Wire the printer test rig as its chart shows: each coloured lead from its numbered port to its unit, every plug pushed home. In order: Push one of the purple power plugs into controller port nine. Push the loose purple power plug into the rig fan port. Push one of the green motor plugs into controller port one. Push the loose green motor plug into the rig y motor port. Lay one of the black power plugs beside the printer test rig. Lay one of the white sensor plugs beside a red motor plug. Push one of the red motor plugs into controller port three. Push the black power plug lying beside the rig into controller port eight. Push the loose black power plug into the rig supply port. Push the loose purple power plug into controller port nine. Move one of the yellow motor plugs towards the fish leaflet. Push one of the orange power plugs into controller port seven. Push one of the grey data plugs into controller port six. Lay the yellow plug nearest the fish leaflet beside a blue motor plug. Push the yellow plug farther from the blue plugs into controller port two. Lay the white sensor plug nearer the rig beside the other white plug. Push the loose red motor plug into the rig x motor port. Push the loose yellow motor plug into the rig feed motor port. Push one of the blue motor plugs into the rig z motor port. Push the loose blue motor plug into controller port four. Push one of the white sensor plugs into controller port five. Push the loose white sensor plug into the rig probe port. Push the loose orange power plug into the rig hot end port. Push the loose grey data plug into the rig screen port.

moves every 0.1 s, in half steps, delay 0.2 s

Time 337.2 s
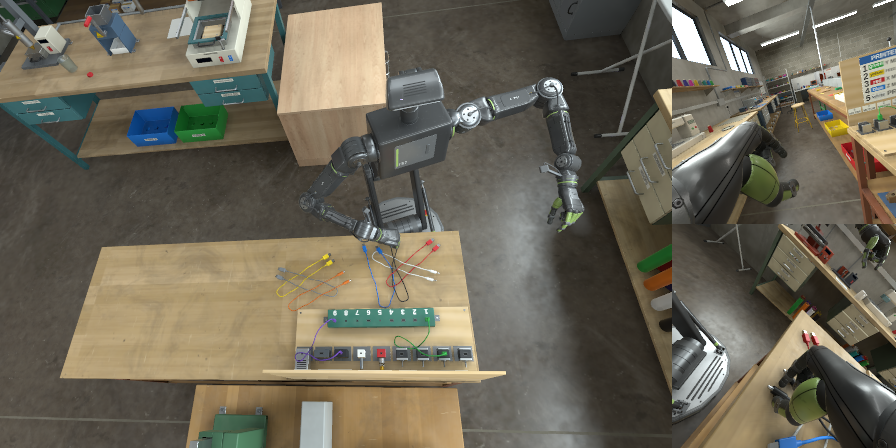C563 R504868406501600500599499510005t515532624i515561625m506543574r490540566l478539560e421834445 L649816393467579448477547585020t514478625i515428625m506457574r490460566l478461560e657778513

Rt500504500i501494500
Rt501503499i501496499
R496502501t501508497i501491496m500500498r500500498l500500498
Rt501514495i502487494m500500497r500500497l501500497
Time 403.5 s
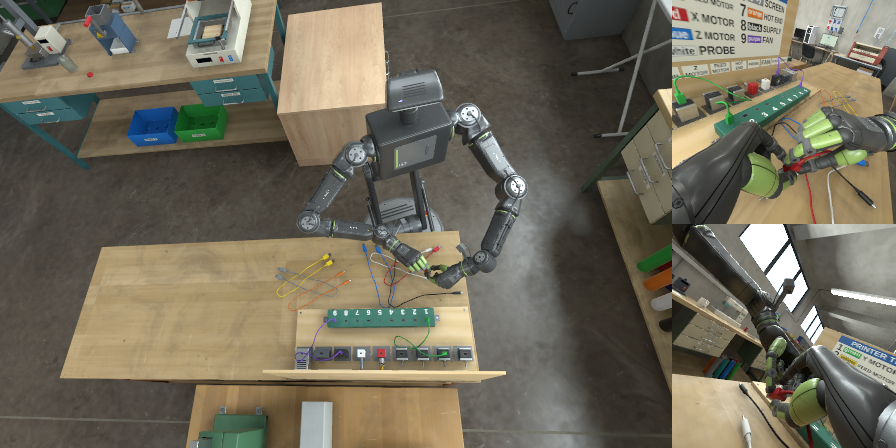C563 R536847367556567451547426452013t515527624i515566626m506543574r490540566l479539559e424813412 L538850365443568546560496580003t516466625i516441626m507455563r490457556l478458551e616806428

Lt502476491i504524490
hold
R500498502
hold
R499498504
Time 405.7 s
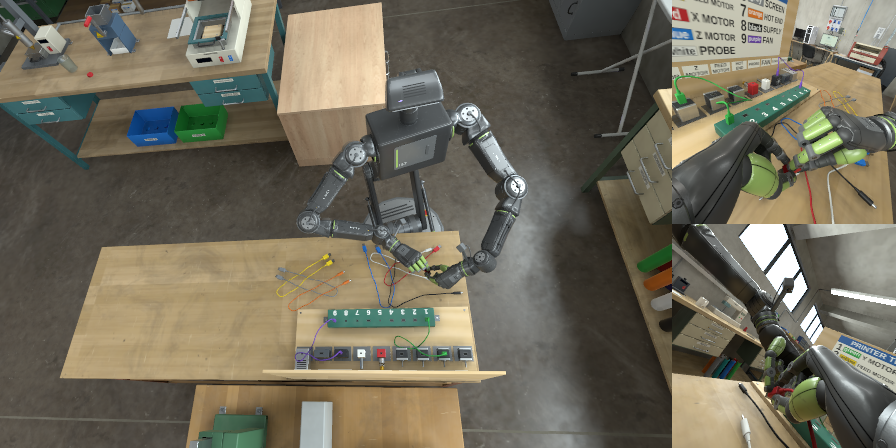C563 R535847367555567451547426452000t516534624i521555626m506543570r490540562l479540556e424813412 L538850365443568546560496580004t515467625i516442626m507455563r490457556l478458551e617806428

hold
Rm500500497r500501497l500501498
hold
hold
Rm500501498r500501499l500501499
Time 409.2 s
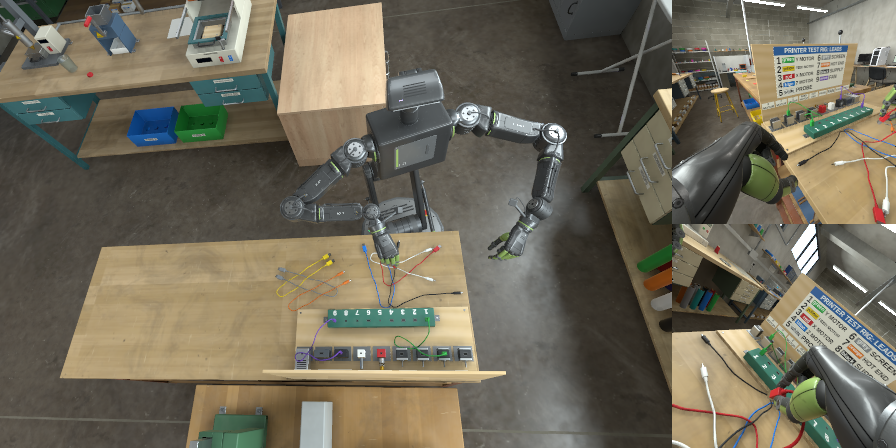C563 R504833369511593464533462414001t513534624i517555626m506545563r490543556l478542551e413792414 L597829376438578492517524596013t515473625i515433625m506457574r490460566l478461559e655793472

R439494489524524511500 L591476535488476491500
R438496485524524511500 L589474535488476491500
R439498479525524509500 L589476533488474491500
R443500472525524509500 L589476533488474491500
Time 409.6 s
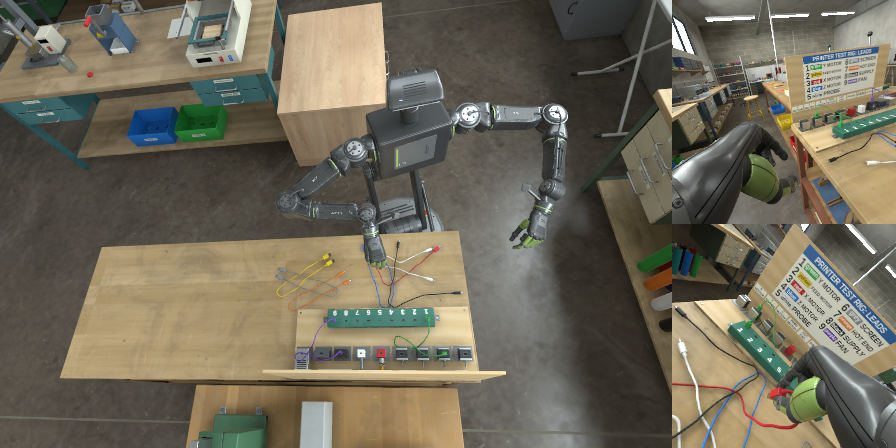C563 R490832368498598479518480404001t513534624i517555626m506545563r490543556l478542551e410787416 L617824382446580473501532595013t515473625i515433625m506457574r490460566l478461559e659787490

R445502468521522506500 L589476535488476491500
R447502469517518506500 L589474533488476491500
R458502477512512502500 L579478531489478492500
R480500490 L564482526493480492500
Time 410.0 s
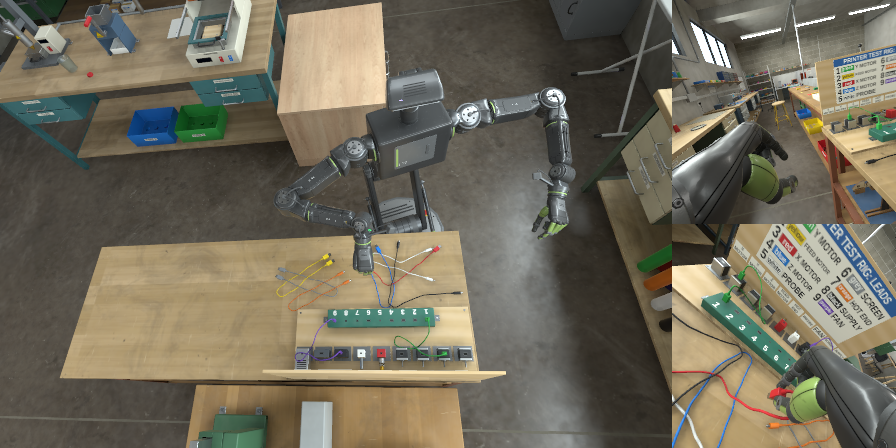C563 R476833362490600499501499400001t512534624i517555626m506545563r490543556l478542551e409784418 L640818389459579454484543589013t515473625i515433625m506457574r490460566l478461559e658780507

R494498499 L541488517495488495500
L519492508
hold
hold
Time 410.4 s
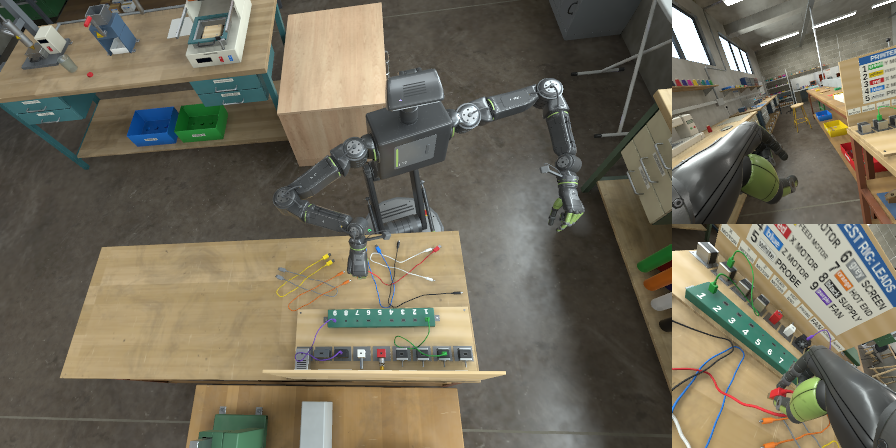C563 R474833360490600501499501400001t512534624i517555626m506545563r490543556l478542551e409784418 L650816392467578448477547585013t515473625i515433625m506457574r490460566l478461559e657778512

hold
hold
hold
R497498504 L496498501
L494498501
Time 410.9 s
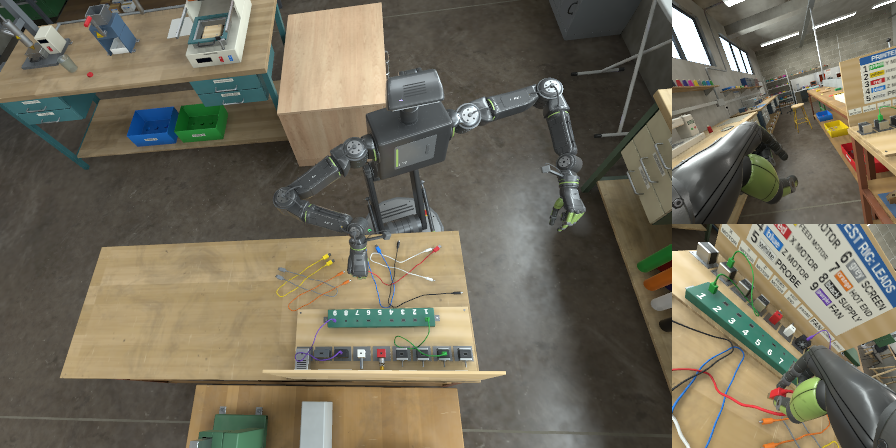C563 R474833360490600501499501400001t512534624i517555626m506545563r490543556l478542551e409784418 L650816392467578448477547585013t515473625i515433625m506457574r490460566l478461559e657778512

R498500502
hold
hold
R508492483500502500500e512494482
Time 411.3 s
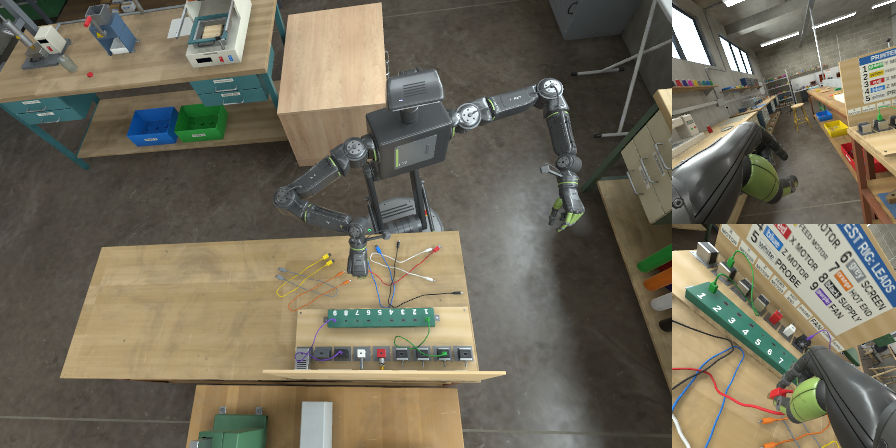C563 R474833361490600501499501400001t512534624i517555626m506545563r490543556l478542551e409784418 L649816392467579448477547585013t515473625i515433625m506457574r490460566l478461559e657778512

R518488461500504500500
R531482439498506498500
R538480426498506498500
R546482424498506498500
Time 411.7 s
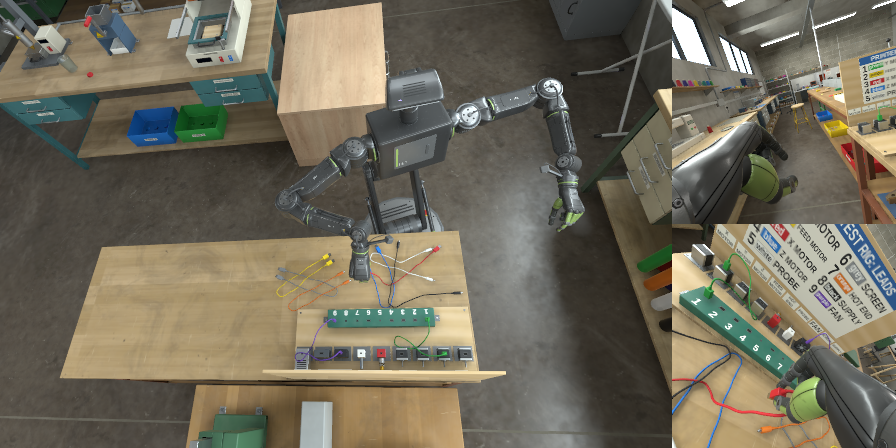C563 R476832355490600502497501400001t512534624i517555626m506545563r490543556l478542551e411784415 L649816392467578448477547585013t515473625i515433625m506457574r490460566l478461559e657778512

R552488427498508498500
R559496433496508497500e571504443
R566504436496508497500e577504446
R570510439497508495500e580508451 L500496502500498500500
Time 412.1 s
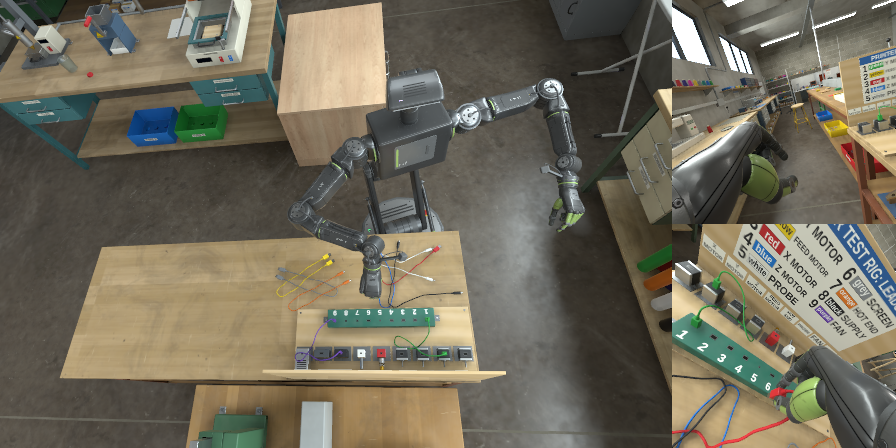C563 R489829336493600502491501400001t512534624i517555626m506545563r490543556l478542551e428785399 L649816392467579448477547585013t515473625i515433625m506457574r490460566l478461559e657777512

R569516443497508495500e580510457
R565528450496508497500
R561542460496506497500
R542556474496506497500
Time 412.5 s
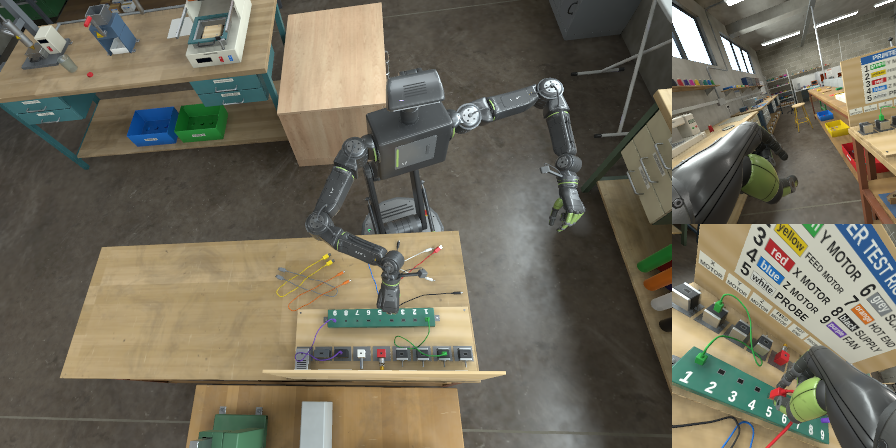C563 R504833324495600501485500401001t512534624i517555626m506545563r490543556l478542551e445787390 L649816392467579448476547585013t515473625i515433625m506457574r490460566l478461559e657777513

R519560488496508497500
R504550499
R497536504
R497518504
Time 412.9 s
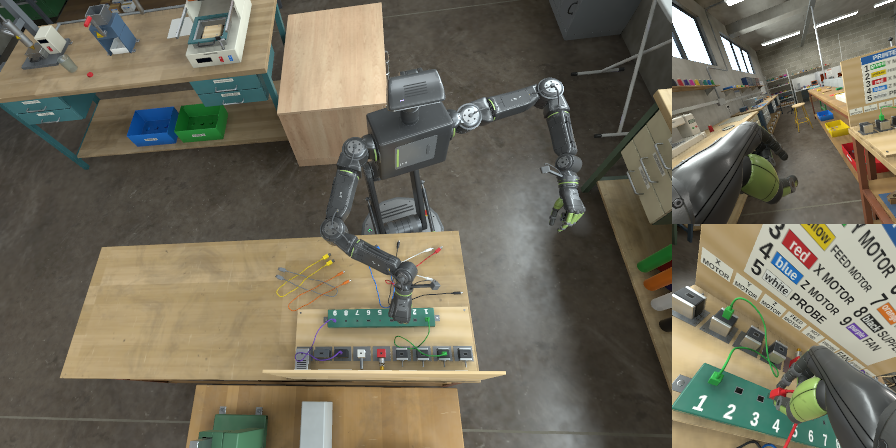C563 R511845320496600500481499402001t512534624i517555626m506545563r490543556l478542551e453793388 L650816392467579448476547585013t515473625i515433625m506457574r490460566l478461559e657777513

hold
L498498502
hold
hold
R498506500500504500500t506527489i505473487
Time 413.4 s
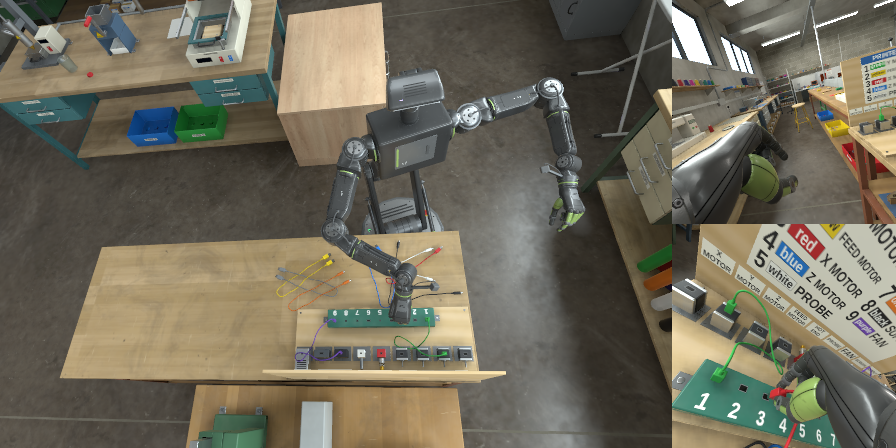C563 R511847320497600499481499402001t512534624i517555626m506545563r490543556l478542551e453794388 L649816392467579448476547585013t515473625i515433625m506457574r490460566l478461559e657777513

R498512500498506502500t506530487i505471485
R498510500
Rt506531487i506470485
R498498502
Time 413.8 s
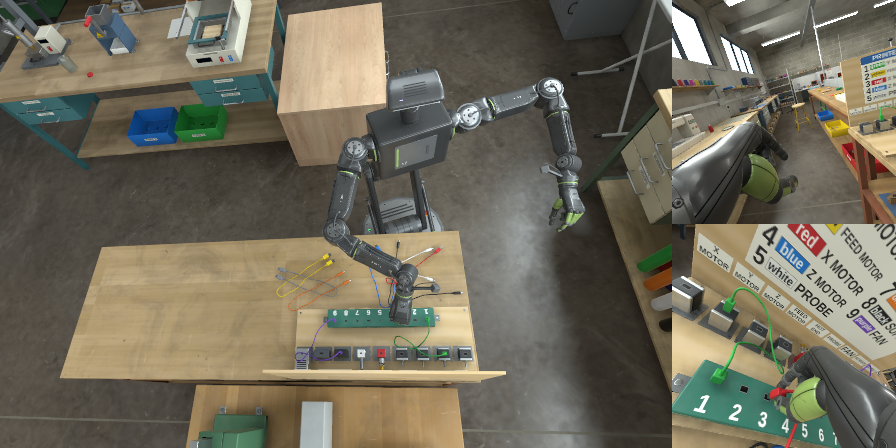C563 R511849320496600499478498402000t512535624i517555626m506545563r490543556l478542551e454795388 L649816392467579448476547585013t515473625i515433625m506457574r490460566l478461559e657777513

hold
hold
R498500502499508496500
R498502502498514491500
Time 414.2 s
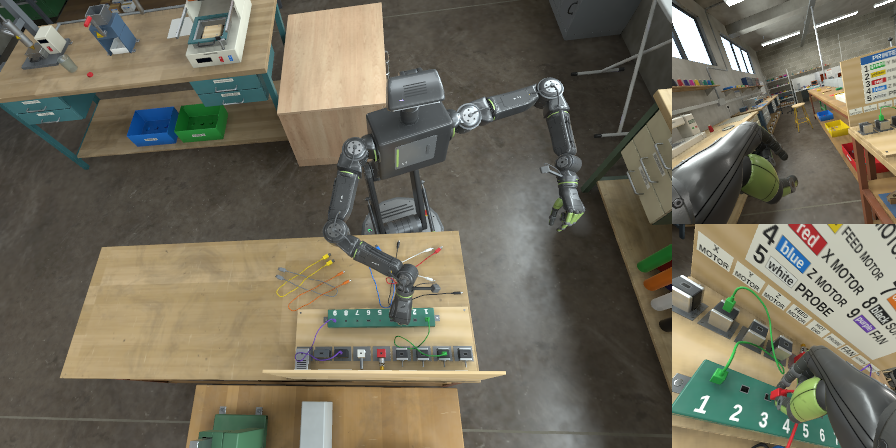C563 R511849320496600499478498402000t511535624i516554626m506545563r490543556l478542551e454795388 L649816392467579448476547585013t515473625i515433625m506457574r490460566l478461559e657777513

R498506502498510491500
R498508502e500500500
R497510504
R497508504
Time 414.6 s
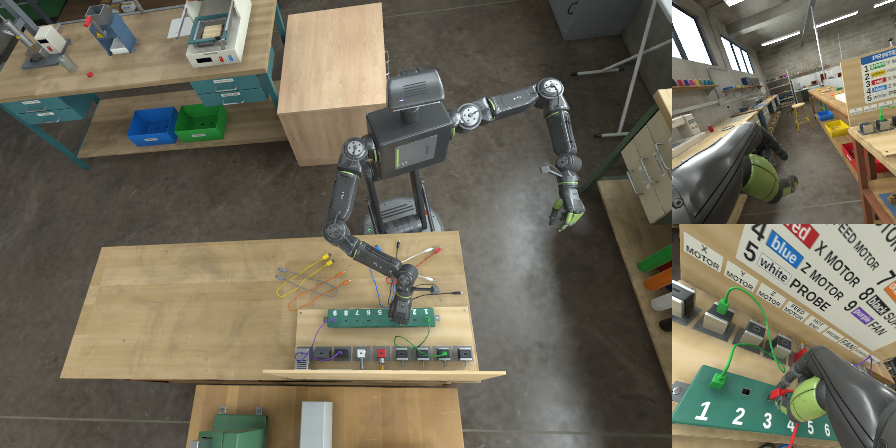C563 R511851320500600498472498404000t511535624i516554626m506545563r490543556l478542551e454797389 L649816392467579448476547585013t515473625i515433625m506457574r490460566l478461559e657777513

R497508504
R497506504
hold
hold
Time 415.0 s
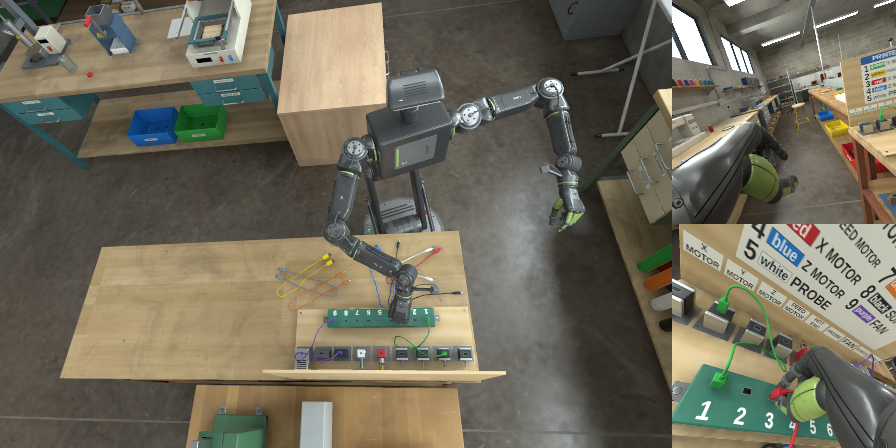C563 R511852320501600497472497404000t511535624i516554626m506545563r490543556l478542551e454796389 L649816392467579448476547585013t515473625i515433625m506457574r490460566l478461559e657777513

hold
R497512504
R497518505
R497522505
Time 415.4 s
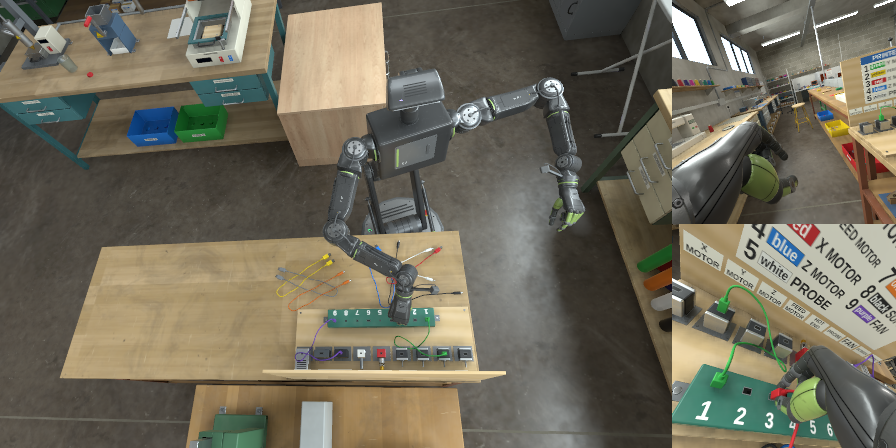C563 R511852320501600497472497404000t511535624i516554626m506545563r490543556l478542551e454796389 L649816392467579448476547585013t515473625i515433625m506457574r490460566l478461559e657777513

R495524505
R495530505
R495534505
hold
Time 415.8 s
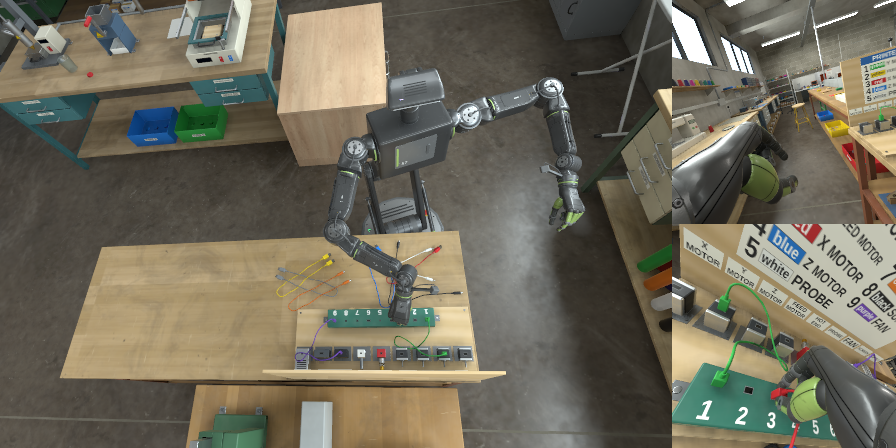C563 R511854320501600496472497404000t510535624i516554626m506545563r490543556l478542551e454797389 L649816392467578447476547585013t515473625i515433625m506457574r490460566l478461559e657777513

hold
R495518503
R495508503
R495502503
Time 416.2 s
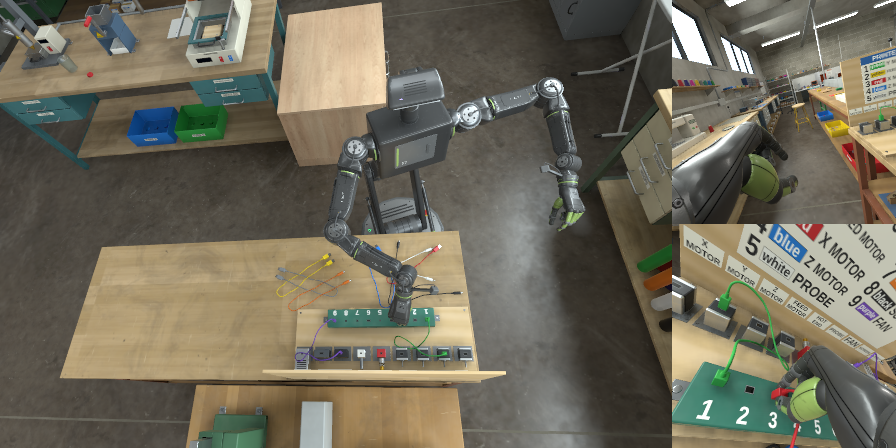C563 R511854320501600496472497404000t510535624i516554626m506545563r490543556l478542551e454798389 L649816392467578447476547585013t515473625i515433625m506457574r490460566l478461559e657777512

R496498501
hold
Rt508532487i506469484
R497498504
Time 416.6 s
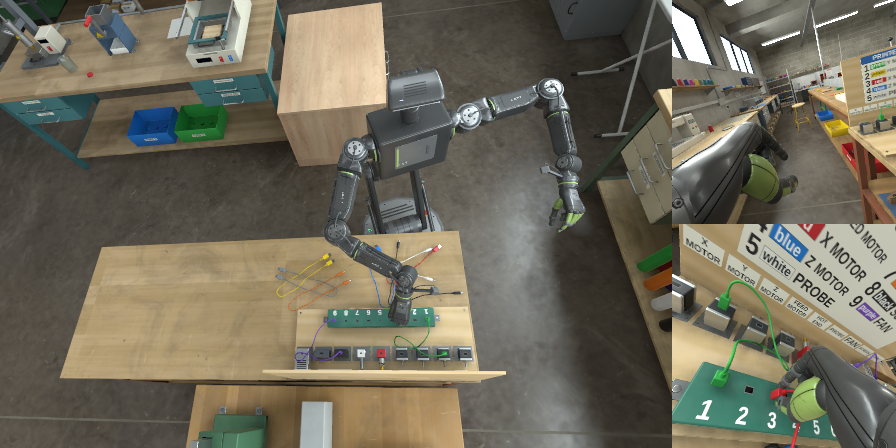C563 R511854319500600497472498404000t510535624i516554626m506546563r490543556l478542551e454798389 L649816392467579448476547585013t515473625i515433625m506457574r490460566l478461559e657777513

hold
Ri506469484 L494498501t500499500
Rt506521491i503479490m500499502r500499502l501499501 L477502491505502497500t501493498i501505499m500500499
Rt505502498i500500498m500497505r500496504l500499503 L459504481509502496500t500498500i500503500m500499500
Rt504489500i498515499m500499508r500498508l501497506 L446506474509500496500t501492498i501507498m500500499r500500499
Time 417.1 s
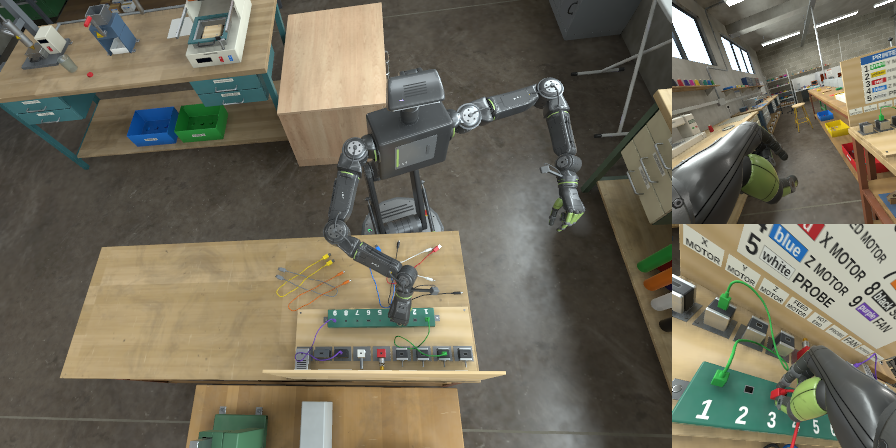C563 R511854320500600497472498404000t511535624i517555626m506545563r490543556l478542551e454798389 L649816392467579448477547585012t515472625i515433625m506457574r490460566l478461559e657778512

Rt504487500i498517499r500499507l501498506 L441506471509500496500t501486496i502513496m500500497r500500497l501500497
Rt503487500i498517499m500500506 L437508470509500494500t499503501i499499501m500500501r500500501l501500501
R498490502t501494500i499506500m500500503r500500502l500500502 L426510464512500492500
R498482502t499499500m500500503r500500501l500500501 L411512455514500493500r500500502l500500502e505534419
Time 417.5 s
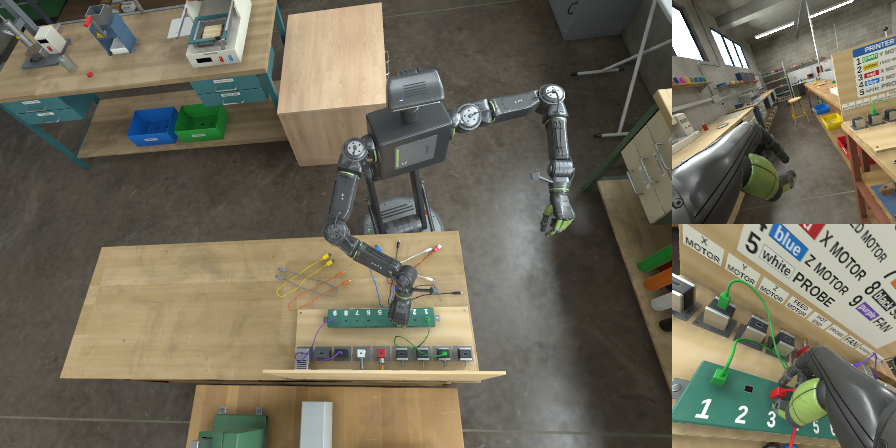C563 R511854320500600498472498404016t515525624i516569625m506544571r490540564l479539558e454798389 L638818386469584454479541589000t516461622i517444622m507457572r490460564l479461558e658782504

R498466502i500498501r500500501l500500501 L402512451514502491500e498536402
R497452504 L400512451515502489500i500499500e491534394
R498434502t500501500 L400514451514502491500
R495424503e495464495 L400514451514502491500
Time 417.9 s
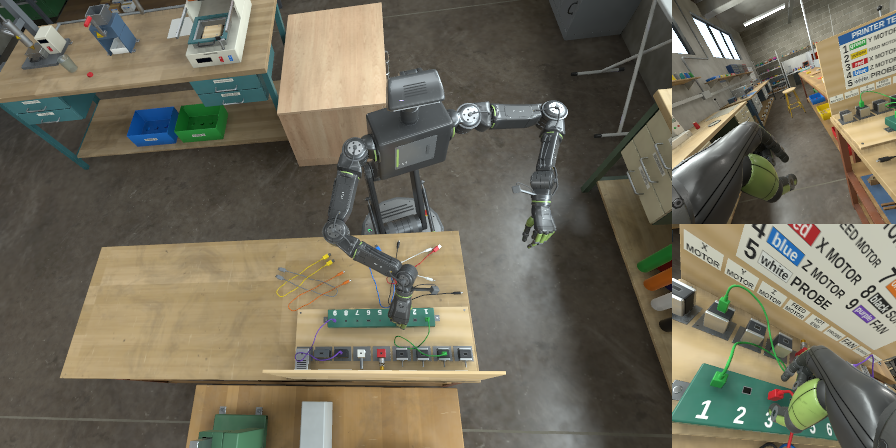C563 R511850320500600498472498404021t515522624i515573625m506544574r490540566l479539559e454796389 L622821378473589462482534592010t515471625i515436626m507456575r490460566l479461560e659788490

R488424510491492496500e469466504 L400514453515502489500
R472432517482482490500 L400514453515504489500
R450450526479476485500 L400514453515504489500
R434464533477474483500 L398514452513504488500
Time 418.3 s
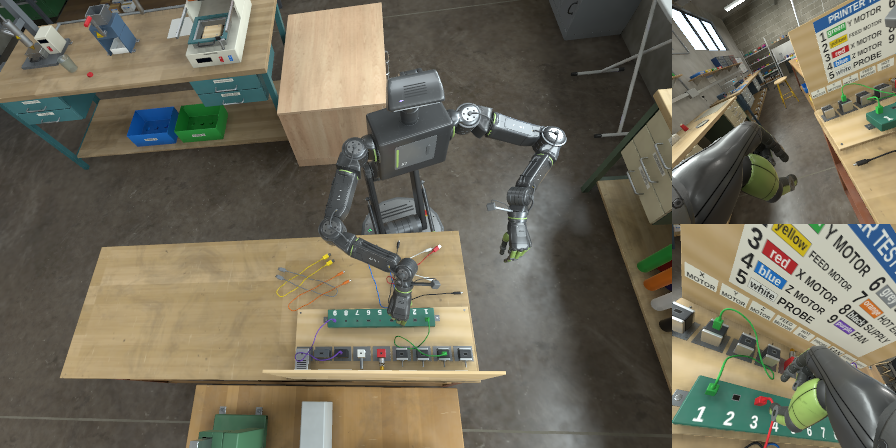C563 R510836320502600495474495404020t515522624i515572626m506544574r490540566l479539559e450789389 L601825367480594473486525596010t515471625i515436626m507456575r490460566l479461560e653794466

R429474538479474483500 L398518452513504488500e424502396
R429476538481472482500 L404522451512504490500e420494406
R429476536481472482500 L424544462512504490500
R431476537481472482500 L448574475513504488500
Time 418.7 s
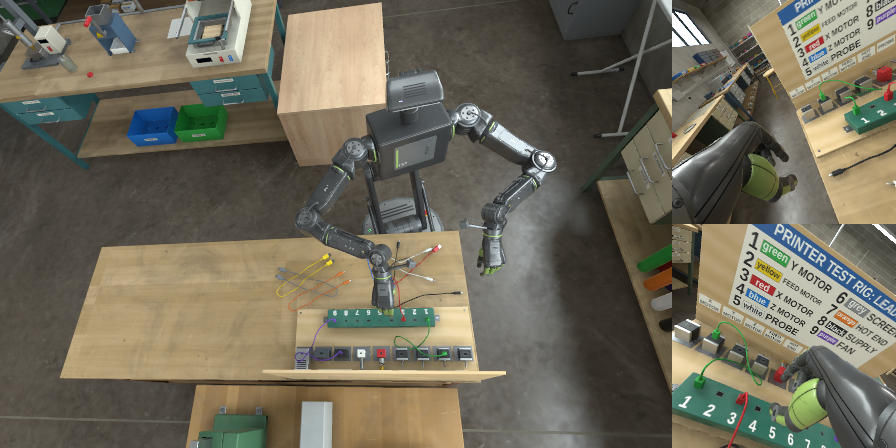C563 R498827326515597480490481402020t515522624i515572626m506544574r490540566l479539559e427789400 L579829357487598484490515598010t515471625i515436626m507456575r490460566l479461560e639796443

R433476537481472482500 L474596486513506488500
R433476537484472480500 L493602496512506490500
R440478532487476483500 L502582500508504491500
R452482527489480485500 L502554502505502495500
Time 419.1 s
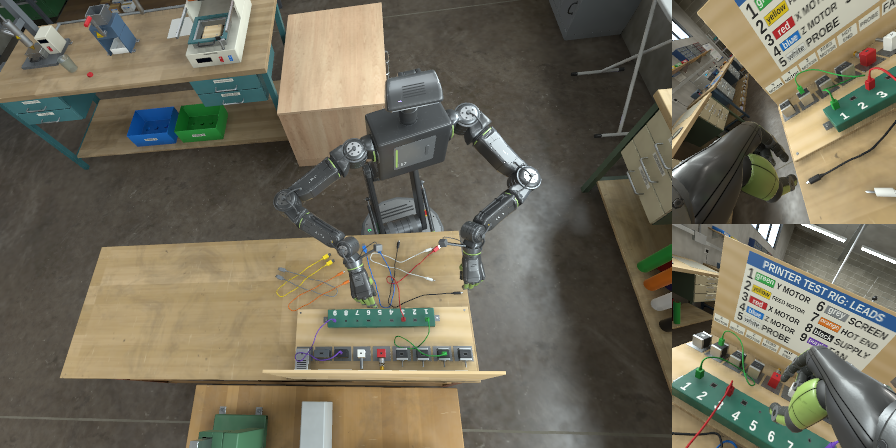C563 R482822334535589471509466406020t515522624i515572626m506544574r490540566l479539559e404784425 L567847351496600496496504600010t515471625i515436626m507456575r490460566l479461560e624802431

R459486522491480486500 L502536500503502496500
R461486519492484488500 L502524500e491502494
R466486515493490492500 L502510502
R472488517495492495500 L502500502500500500500
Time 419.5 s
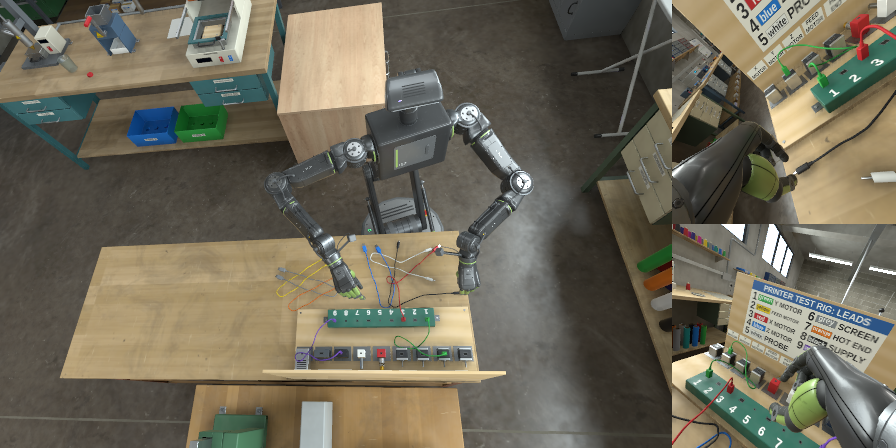C563 R471818339549582471519457412020t515522624i515572626m506544574r490540566l479539559e399780437 L567859351500600500498500600010t515471625i515436626m507456575r490460566l479461560e621805430

R476490516497492495500
R485492511497494495500
R495494505498496498500
hold
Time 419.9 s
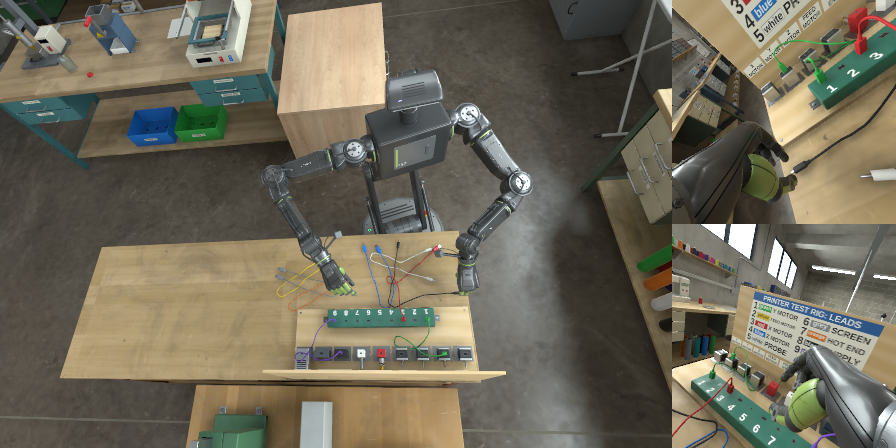C563 R465816342554579471522454414020t515522624i515572626m506544574r490540566l479539559e398778442 L567860351500600500498500600010t515471625i515436626m507456575r490460566l479461560e621805430

hold
hold
hold
R505496505
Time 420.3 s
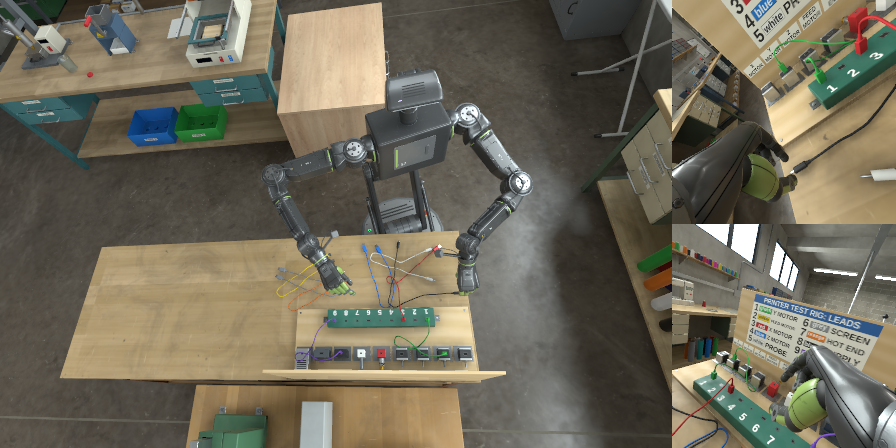C563 R465816342555579472523453415020t515522624i515572626m506544574r490540566l479539559e398778442 L567860351500600500498500600010t515471625i515436626m507456575r490460566l479461560e621805430

R507494504 L505496503
hold
hold
hold
hold
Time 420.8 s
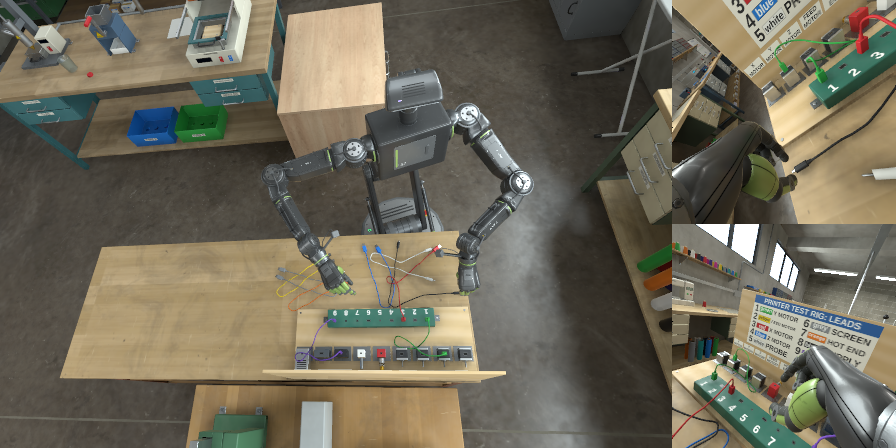C563 R466816342555579472523453415020t515522624i515572626m506544574r490540566l479539559e398778442 L568859351500600500498500600010t515471625i515436626m507456575r490460566l479461560e622805430

Rt500496501i500505501m500500504
Rt500486502i501515501m499502520
Rt500474501i503523501m498523542
Rt500471498i506527498m498548545
Rt500479497i506519497m501558528
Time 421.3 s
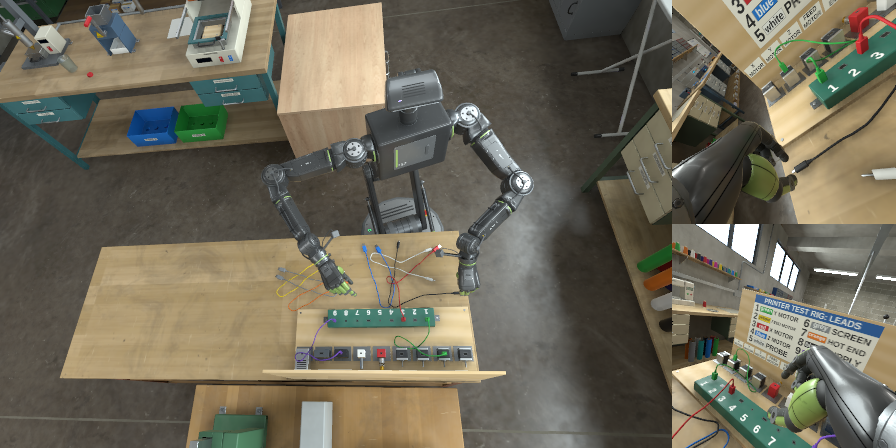C563 R466816342555579472523453415034t515514626i516582627m506544588r490540566l479539559e398778442 L567859351500600500498500600010t515471625i515436626m507456575r490460566l479461560e622805430

Ri506510498m502537508
Ri503503499m502519499
hold
Rt500505502i500494501m500494500 L502502500
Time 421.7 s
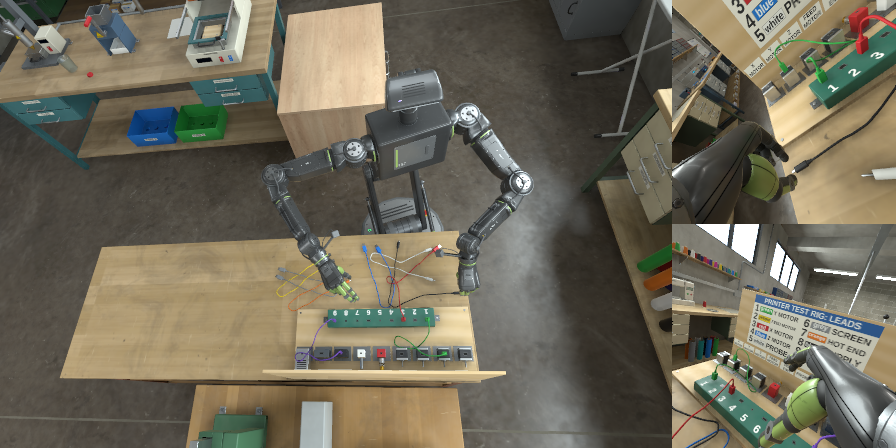C563 R466816342555579472523453415096t515488623i523605625m506602625r490540566l479539559e398778442 L567859351500600500498500600010t515471625i515436626m507456575r490460566l479461560e622805430

Rt500517501i500488500m500488500 L502520490
Rt500516501m500488500 L502540482
Rt501510500i500494498m500488500 L500544488500502500500
Ri500491499m500488500 L501534496
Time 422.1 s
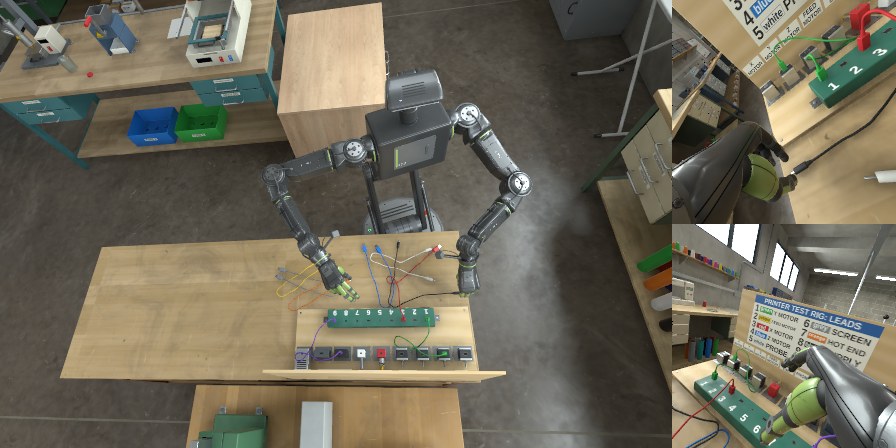C563 R466816342555579472523453415083t514497625i523594627m506595625r490540566l479539559e398778442 L568862349500600500498500600010t515471625i515436626m507456575r490460566l479461560e621806430

Rt500502498i500487500m500488500 L504524503
R503496505t500510499i500487500m500488500 L501516504
Rt500512500i500488500m500488500 L502510502
Rt500512500i500488500m500488500 Lt501500500
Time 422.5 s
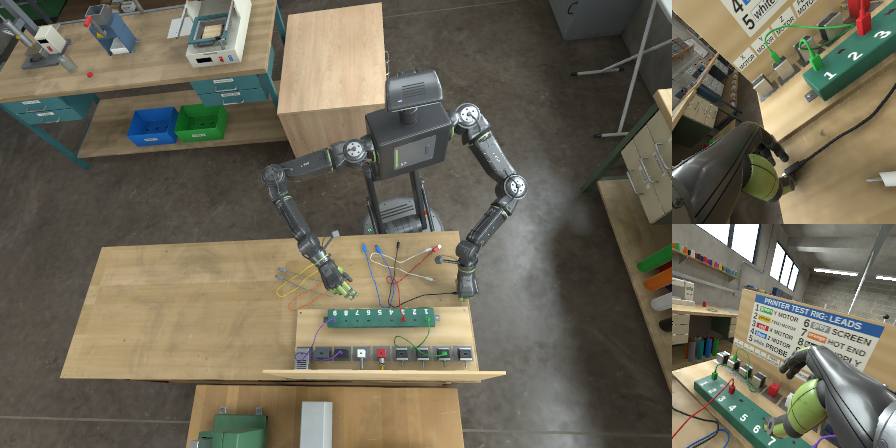C563 R466816342555579472523453415061t515505624i523581625m506581625r490540566l479539559e398778442 L568869348500600500499500600010t514471625i515436626m507456575r490460566l479461560e618809430

Rt500511500i500490500m500495500
Rt500510500i500496500m500495500
Rt500499500m500499500 Lt502499500
Rt500503499i500497499m500495499r500500499l500500499 L503510505t502498499i500499500
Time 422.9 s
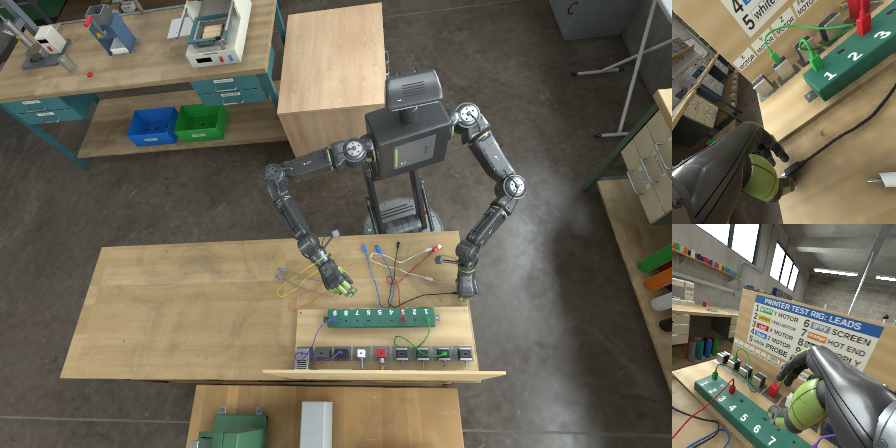C563 R466816342555579472523453415031t515522624i523567625m506569625r490540566l479539559e398778442 L567869347500600500499500600011t514472625i515436625m507456575r490460566l479461560e618809430

Rt500504500i500498500m500499500r500500501l501500500
R502498500t500505500r500500501 Li499498500
Rt500504501l500500501
Rt500503500i500498500m500498500r500500499l499500500 Li500499500
Rt499500500i500501500m501500500r500500499 Lt502494499i501505499m500500499r500500499l500500499
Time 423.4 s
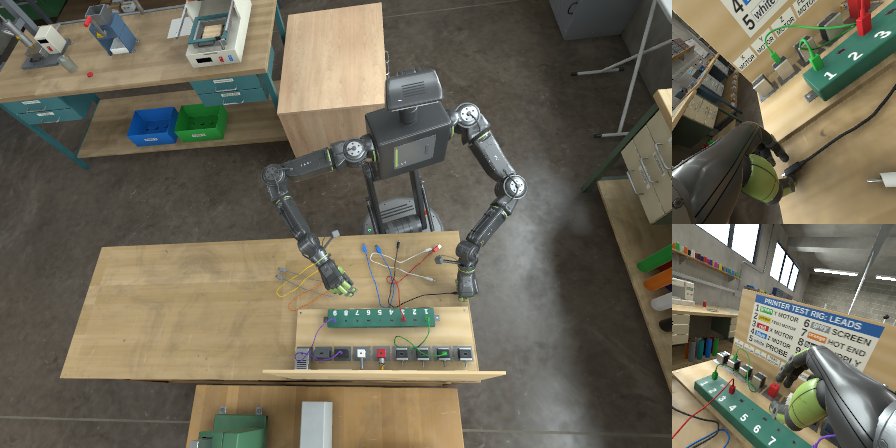C563 R466816342555579472523453415025t515525624i523566625m506566625r490540566l479539559e398778441 L567869347500600500499500600011t514472624i515436625m507456575r490460566l479461560e618809430

Rt499500500i500501500m500501500 Lt502489498i502510498m500500497r500500497l500500497
Rl501500500 L501506504500500500500t502486496i502513496l501500497
L502502502t502486497i501509497m500500497r500500497
L502498500i501507498m500500497r500500497l501499498
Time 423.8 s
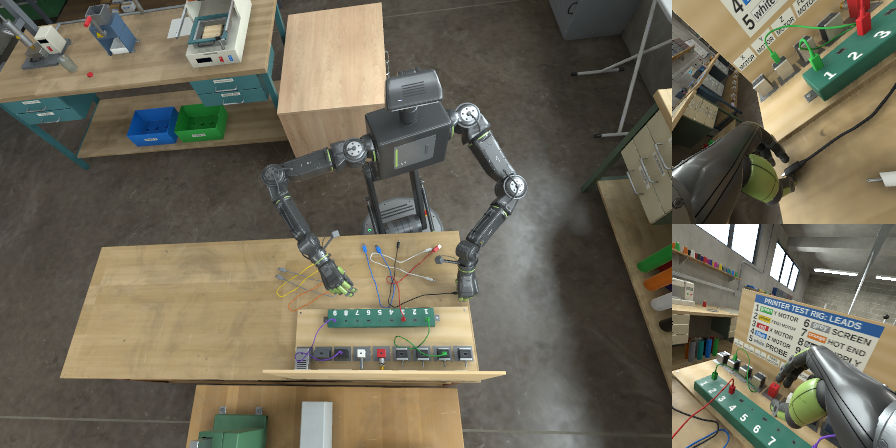C563 R466816342555579472523453415024t515527624i523566625m507566625r490540566l478539559e398778441 L568869348500600500499500600007t515471624i516440624m507456573r490460565l478461559e618809430

Lm500500497l501500498
Li501508497m500500497r500500497l500500498
Lt501490497i501509497m500500497r500500497l500500498
Lt501489497m500500497l500500498
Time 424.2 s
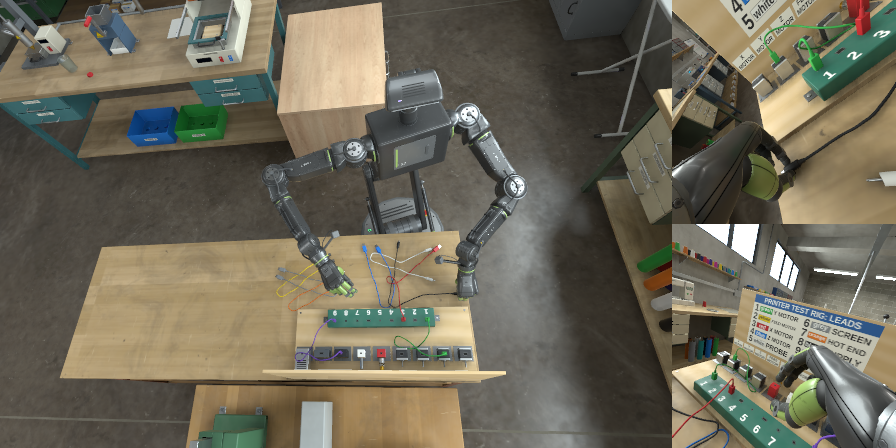C563 R466816342555579472523453415024t515527625i523566625m506567625r490540566l479539559e398778441 L567869347500600500499500600000t515466623i517444624m507456570r490460561l479460555e618810430

Lm500500497r500499497l500499498
Lm500500497l500499498
hold
L502498502i502510497m500499498r500499499l500499499
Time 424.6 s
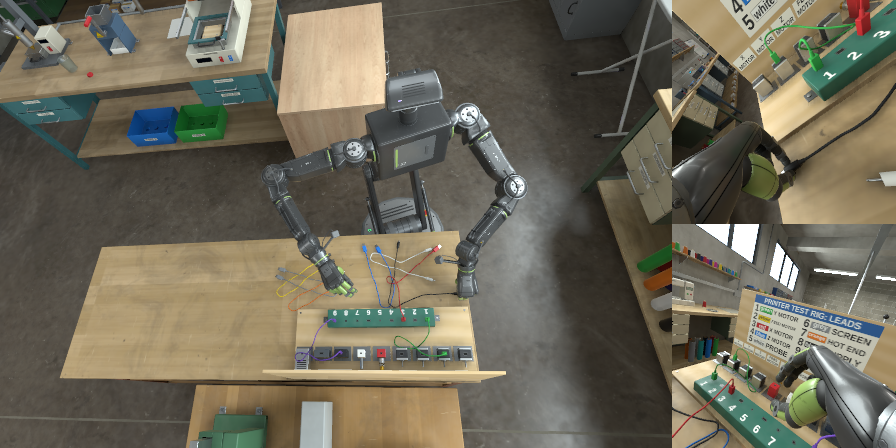C563 R465816342555579472523453415024t515527625i523566625m506567625r490540566l479539559e398778442 L567869348500600500499500600000t515465623i516444624m507456565r490460558l479460553e618810430

L502492502
L502486502
L502476502t501488497i501511496r499498499
L502468502
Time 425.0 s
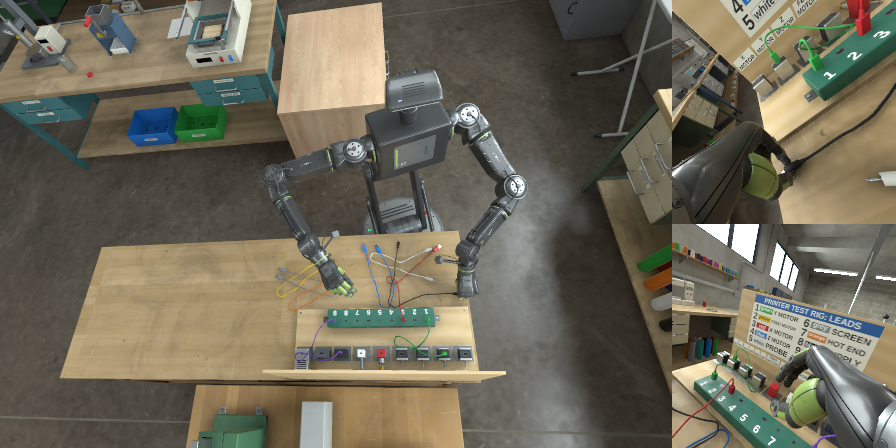C563 R466816342555579472523453415024t515527625i523566625m506567625r490540566l479539559e398778442 L568869348500600500499500600000t515465623i517444624m507455563r490459556l478459551e618809430

L502460502
L501466504t501488496i502512495
hold
hold
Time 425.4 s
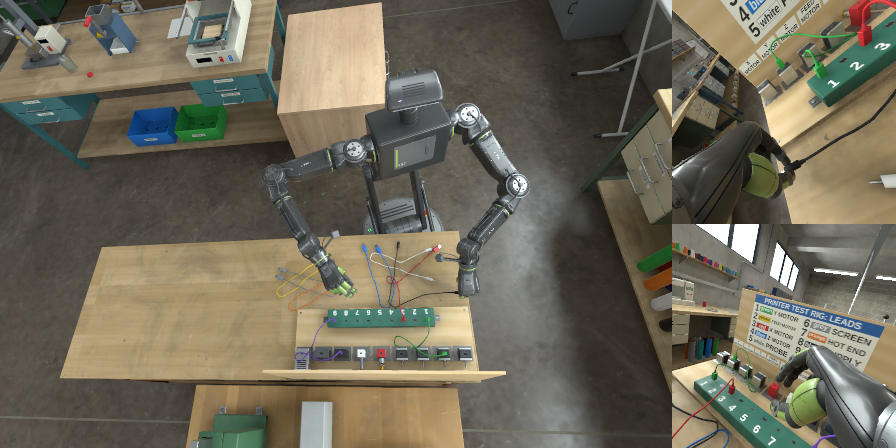C563 R466816342555579472523453415024t515527625i523566625m506567625r490540566l479539559e398778442 L568863348500600500499500600000t515465624i516444625m507455563r490457556l478458551e619807430

hold
hold
R515502507504502503500 L502484502499496504500
R529504508505504507500 L502472502496494507500e508488500
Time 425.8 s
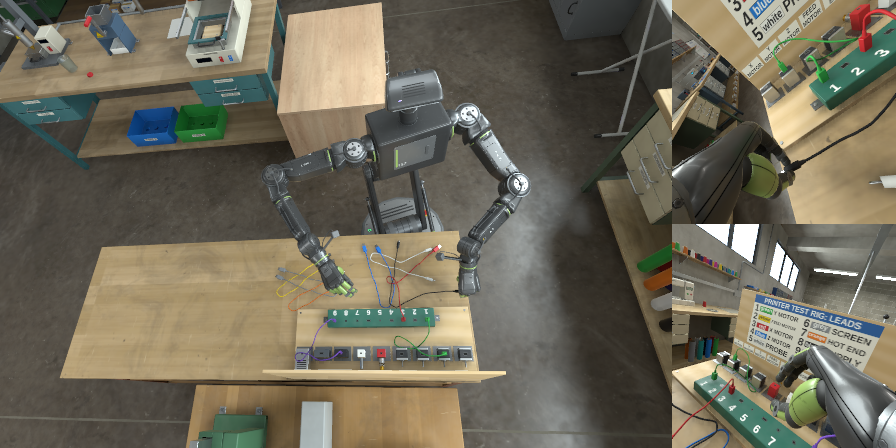C563 R466816342555579472523453415024t515527625i523566625m506567625r490540566l479539559e398778442 L568861348500600500499500600000t514465624i516445624m507455563r490457556l478458551e620806430

R535504509507506508500t501500500 L504466503496492507500
R539504510508510510500 L503462505496488511500
R545506509513514515500 L504452503493484515500
R550506506515516517500 L505446505490482518500
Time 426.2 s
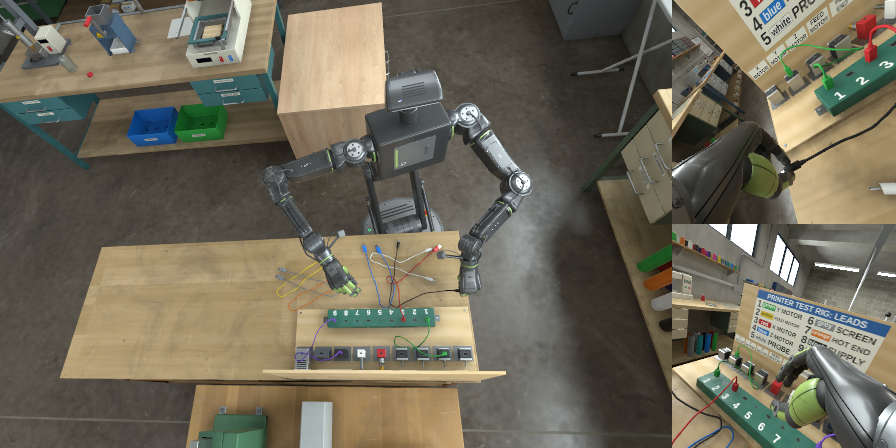C563 R470817343551582473523457413024t515527625i523566625m506567625r490540566l479539559e398779440 L568857348496600498495501600000t514465624i516445624m507455563r490457556l478458551e621804430

R554508507518518520500 L505438505488480520500
R560510508520518521500 L503432507487476522500
R563512509522518523500e544512417 L498430510485476523500
R563512509524518523500 L491438514483476523500
